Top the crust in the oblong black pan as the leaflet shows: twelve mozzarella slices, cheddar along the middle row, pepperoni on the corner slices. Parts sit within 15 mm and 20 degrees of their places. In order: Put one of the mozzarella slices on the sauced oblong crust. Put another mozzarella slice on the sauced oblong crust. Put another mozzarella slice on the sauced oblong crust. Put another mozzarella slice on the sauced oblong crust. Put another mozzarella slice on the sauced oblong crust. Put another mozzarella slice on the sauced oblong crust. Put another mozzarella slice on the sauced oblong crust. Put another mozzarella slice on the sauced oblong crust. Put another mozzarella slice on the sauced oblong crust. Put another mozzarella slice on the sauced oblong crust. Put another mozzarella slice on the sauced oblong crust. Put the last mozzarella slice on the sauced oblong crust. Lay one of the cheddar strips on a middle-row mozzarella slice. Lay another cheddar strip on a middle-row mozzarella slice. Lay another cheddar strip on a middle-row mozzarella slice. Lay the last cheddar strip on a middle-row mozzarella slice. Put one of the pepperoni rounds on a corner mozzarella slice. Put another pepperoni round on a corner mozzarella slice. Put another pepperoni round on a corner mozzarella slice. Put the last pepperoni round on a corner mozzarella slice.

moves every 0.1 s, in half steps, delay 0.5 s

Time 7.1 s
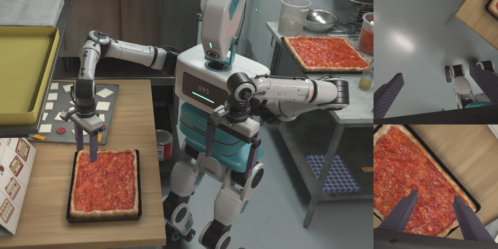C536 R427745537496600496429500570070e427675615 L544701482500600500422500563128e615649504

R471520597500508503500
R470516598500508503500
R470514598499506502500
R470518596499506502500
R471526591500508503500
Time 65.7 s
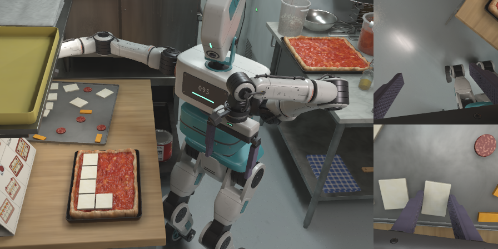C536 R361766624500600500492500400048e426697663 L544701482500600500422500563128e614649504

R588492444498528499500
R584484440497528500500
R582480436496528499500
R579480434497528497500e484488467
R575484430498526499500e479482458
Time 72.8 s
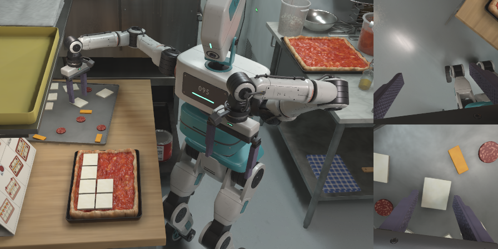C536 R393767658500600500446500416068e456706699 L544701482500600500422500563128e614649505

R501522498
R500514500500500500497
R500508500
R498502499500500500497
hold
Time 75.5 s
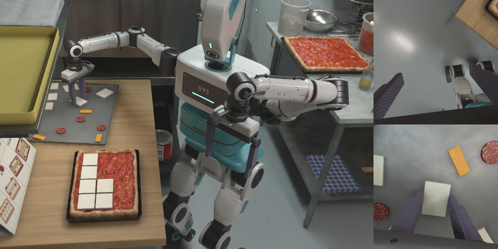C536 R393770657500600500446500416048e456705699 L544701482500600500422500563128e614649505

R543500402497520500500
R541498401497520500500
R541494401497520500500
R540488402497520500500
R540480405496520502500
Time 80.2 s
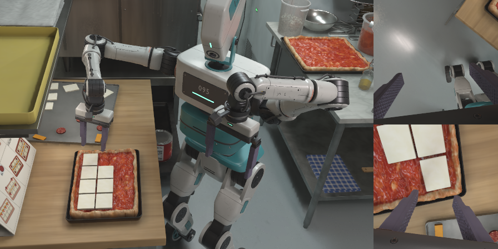C536 R427758565492600502403491525068e421690638 L544701482500600500422500563128e615649504

R439518579500532497500
R437522578501532498500
R436522577500532500500
R434518575498532499500
R433512577498532499500
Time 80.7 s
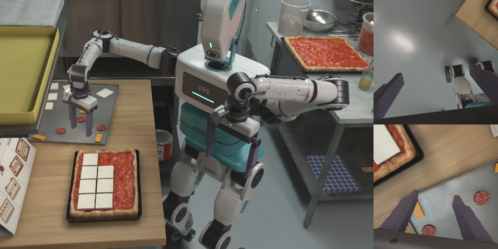C536 R410758589495600503415494553068e425695661 L544701482500600500422500563128e615649504

R431504576500532500500
R430502574499532502500
R428500573499532502500
R428500573500530500500
R428500570500530500500
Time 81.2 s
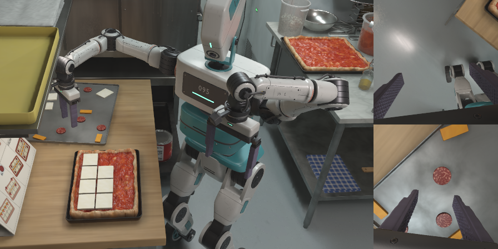C536 R393764610498600503436497576068e431698674 L544701482500600500422500563128e615649504

R428502567499530502500
R437504557499526502500
R452508543499522502500e486490477 Le498500499
R468510525500514503500
R481508513500508503500
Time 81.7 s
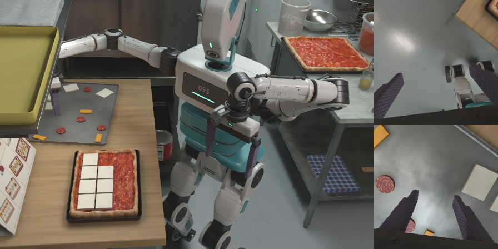C536 R374764631500600501462499592068e433699677 L544701482500600500422500563128e615649505

R493508508
hold
hold
hold
R498512499
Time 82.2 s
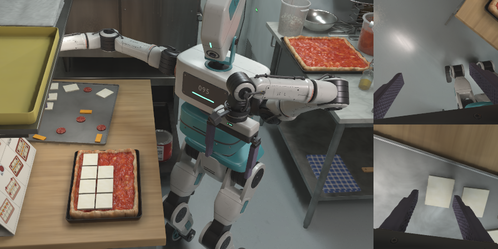C536 R359766645500600499483501599068e429697671 L544701482500600500422500563128e615649504

R497526500500500500497
R500528500
R500522500
R500514500
R500508500500500500497
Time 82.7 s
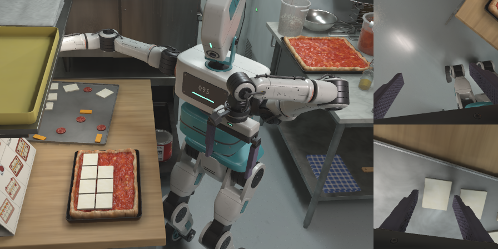C536 R358767646500600500485500599068e429698671 L544701482500600500422500563128e615649504

hold
R500500500500500500497
hold
R500500500500500500497
R500500500
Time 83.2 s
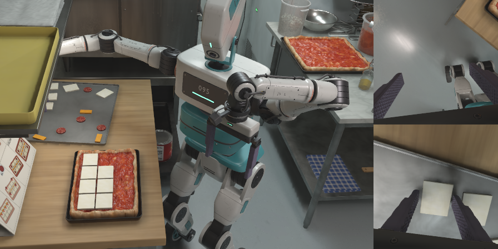C536 R358773646500600500485500599065e429699670 L544701482500600500422500563128e615649504

R500500500500500500497
hold
hold
hold
R500500500500500500497
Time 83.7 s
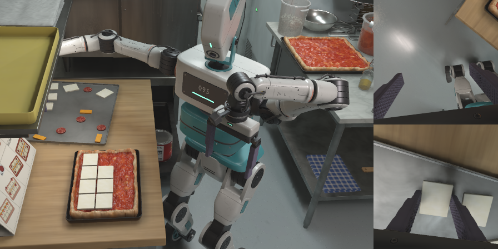C536 R358773646500600500485500599056e429699670 L544701482500600500422500563128e615649504

R500500500500500500496
hold
hold
hold
R500500500500500500497
R500500500500500500496
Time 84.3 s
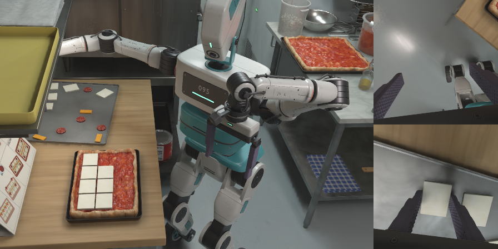C536 R358773646500600500485500599052e429699670 L544701482500600500422500563128e615649504

R500500500500500500509
R500500500500500500497
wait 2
R500500500500500500509
hold
R500500500500500500497
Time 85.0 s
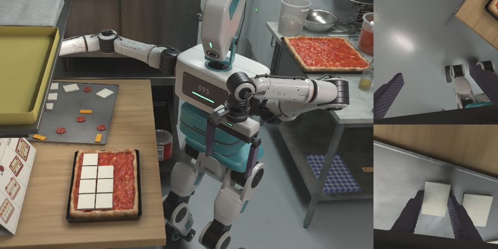C536 R358773646500600500485500599048e429699670 L544701482500600500422500563128e615649504

hold
hold
R500500500500500500509
hold
R500500500500500500497
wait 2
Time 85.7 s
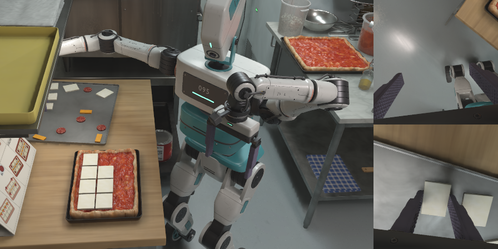C536 R358773646500600500485500599049e429699670 L544701482500600500422500563128e615649504

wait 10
R500486500
R503470497500498500500
R516460482502490501500
R532462467502480501500
R549474447503472500500
R562490432503466500500
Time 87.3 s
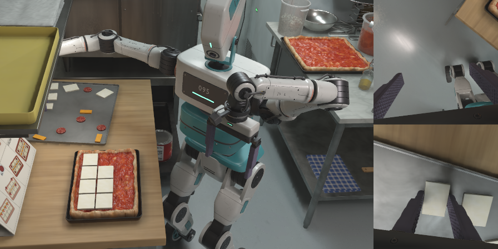C536 R358773646500600500485500599046e429699670 L544701482500600500422500563128e615649504

R567498426503464500500
R569500427501466498500
R569500424501466498500
R569500424501464498500
R570500426500464500500
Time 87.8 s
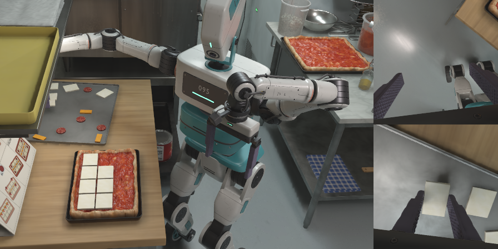C536 R364765639499600501471498596046e431698674 L544701482500600500422500563128e615649504

R569496424500466500500
R567488426502466501500
R567482426503466500500e484486467
R566478427501466498500e483480461
R566478427500466500500
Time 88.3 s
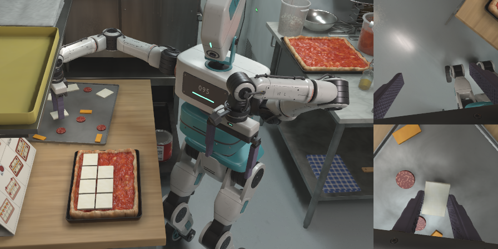C536 R383764618497600503441496581046e431698675 L544701482500600500422500563128e615649504

R567486426502466501500
R570492426502464501500
R569498427500464500500
R567500426499466502500
R567500426500466503500e487480430
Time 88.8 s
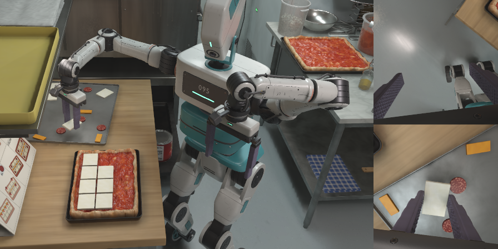C536 R401760598495600504418493557046e427695667 L544701482500600500422500563128e615648504

R569500424500466503500
R567500423499466502500
R566504427500466500500
R555508440499470502500
R542514455499478502500
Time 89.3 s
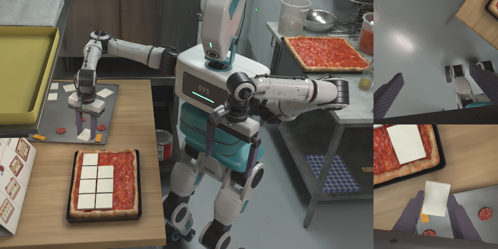C536 R420758577491600502404491527046e422692651 L544701482500600500422500563128e615649504

R525516471498486499500e502498473
R513514485498490499500
hold
R501502498
hold
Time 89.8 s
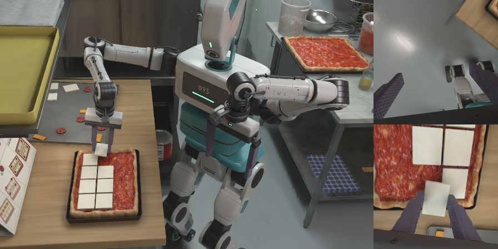C536 R438759558488599500401488495046e421689629 L544701482500600500422500563128e615649504

hold
R500510503
R500518503500500500514
R500516500
R500508500
R500502500
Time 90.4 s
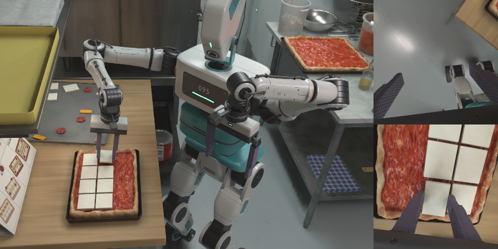C536 R441762553489599498401488487046e421689624 L544701482500600500422500563128e615649504

hold
hold
R500484500
R499470504500502500500
R495468527500506500500
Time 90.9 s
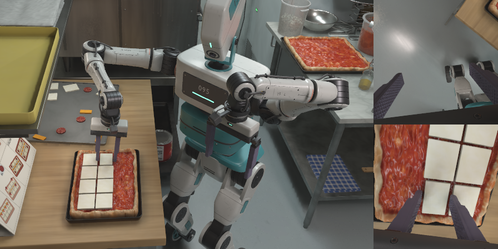C536 R441765554489599498401488487060e421690624 L544701482500600500422500563128e615649504

R491476556503510500509
R486486580504514498500
R482494596504516495500
R483498602504516495500
R483500602504516498500
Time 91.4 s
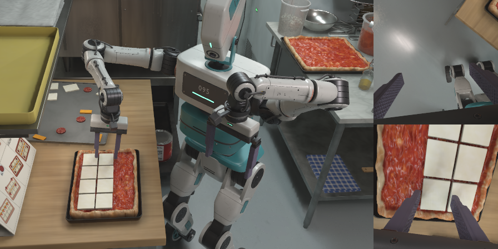C536 R441761555488599498401488489060e421689625 L544701482500600500422500563128e615649504

R483502602504516498500
R483504602505518497500
R481512600505518497500
R483522599505516497500
R484526600504516495500
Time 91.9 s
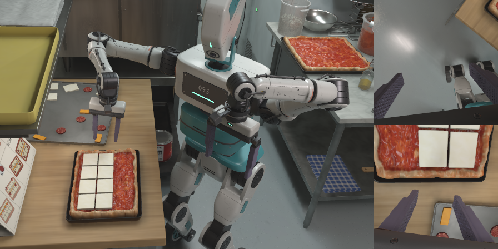C536 R437758579491600502400491502069e421691647 L544701482500600500422500563128e615649504

R483522599503516497500
R483514599504516498500e572530582
R481506600505518497500e573534569
R483502602504518495500
R483500602504516495500e579514558
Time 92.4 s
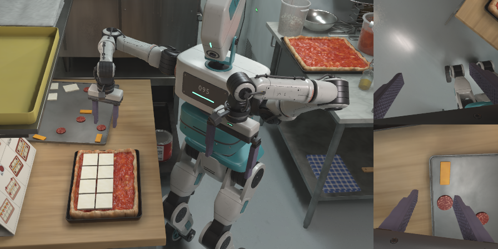C536 R433762607494600506402493518069e431698675 L544701482500600500422500563128e615649504

R483500602504516498500e577490549
R481500600504516498500e574464543
R481498600504516498500e566462531
R481498600504516495500
R481500600503516497500
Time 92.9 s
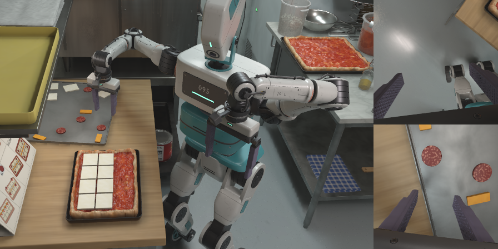C536 R428764634499600508406497533069e452706697 L544701482500600500422500563128e615648504

R483504599503516497500e545486515
R486504583503514497500e530474508
R489506565503512497500
R491508540503508500500
R496508523
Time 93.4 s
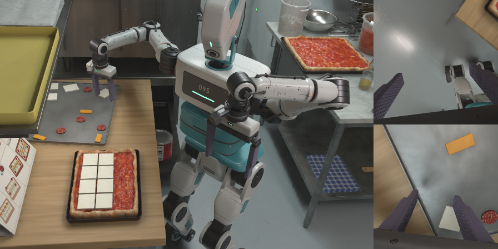C536 R423764663505599511412499547069e472701707 L544701482500600500422500563128e615648504

R499504510
hold
hold
R498514499500502500497
R497528500500502500496
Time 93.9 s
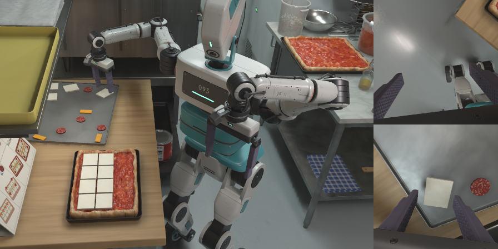C536 R420766681508599511417500556069e480697710 L544701482500600500422500563128e615648504

R499528502
R500522500
R501514498500500500497
R500508500
R500504500500500500497
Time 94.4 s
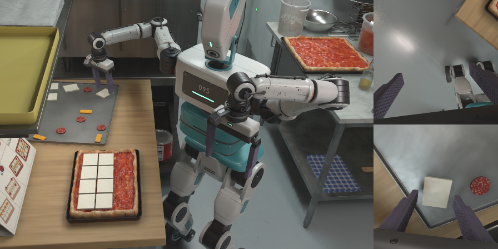C536 R420768681508599511418500557069e480697710 L544701482500600500422500563128e615648504

hold
R500500500500500500497
hold
R500500500500500500497
hold
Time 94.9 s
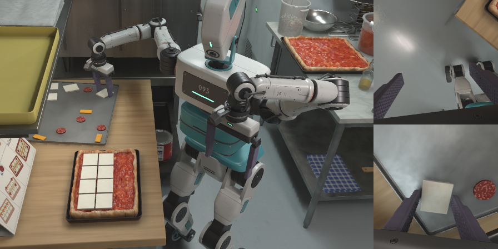C536 R420773681508599512418500557058e480697710 L544701482500600500422500563128e615648504

hold
R500500500500500500497
hold
hold
R500500500500500500497
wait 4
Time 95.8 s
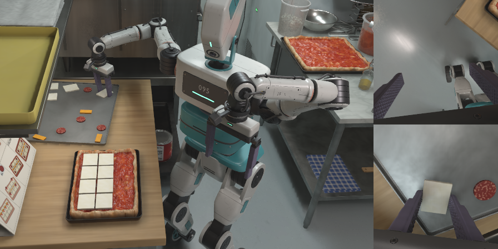C536 R420773681508599512418500557051e480697710 L544701482500600500422500563128e615648504

R500484500
R501468496
R507464474500496500497
R512466450502492501509e487502497
R517476422502490501500e470506492
R524490402500488500500e460502489
R527498396500488500497e445500481
R525500395500488500500e433504473
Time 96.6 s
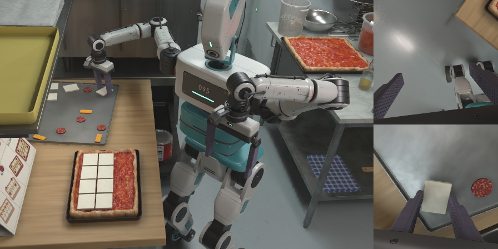C536 R420768680508599511418500557049e480697710 L544701482500600500422500563128e615648504

R524500393499488502500e425504467
R528502395499488502509e419506456
R528500395499488502497
R525500395500488500500
R525500395500488500500
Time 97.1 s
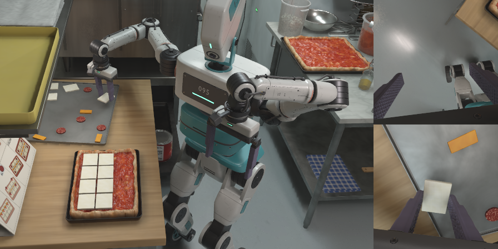C536 R426764656505599514412497548049e471697707 L544702482500600500422500563128e614649504

R525498395499488502497
R520492419497490500500
R510494464498496499497
hold
R499500502497500500497
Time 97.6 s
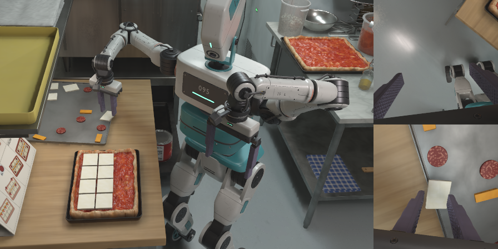C536 R433764627501599515407496537045e447698693 L544701482500600500422500563128e615649504

hold
R500500500500500500497
hold
R500500500500500500497
hold
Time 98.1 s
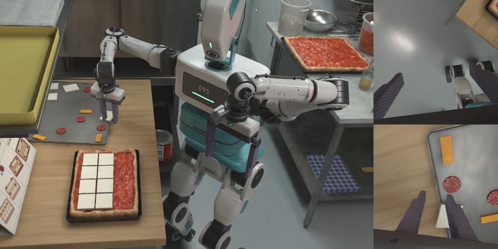C536 R436763614500599515405495532036e434699679 L544701482500600500422500563128e615649504

R500500500500500500497
hold
R500500500500500500497
hold
R500500500500500500497
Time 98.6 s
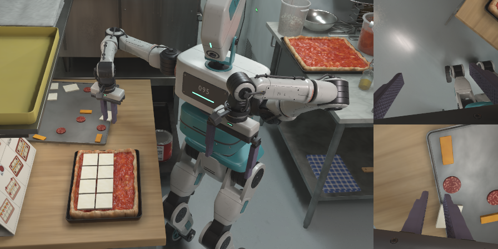C536 R436763614500599514405496532030e434699679 L544701482500600500422500563128e615649504

hold
R500500500500500500497
hold
R500500500500500500497
hold
